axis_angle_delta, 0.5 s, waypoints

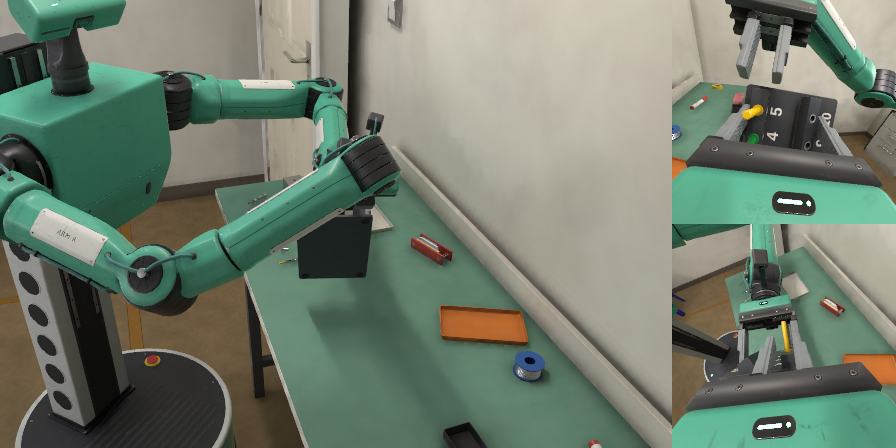R 649 83 301, -39 67 -63, 87 49 -1, 25. L 616 68 238, 49 -87 -3, -87 -49 0, 94. Camera 1077 -870 857, -38 77 -51, 89 45 1

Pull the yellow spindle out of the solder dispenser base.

right position: -1.3 2.8 -3.3; rotation: 0.88 0.22 -0.43 1.2
left position: 0.0 0.0 0.1; gripper: 8.4
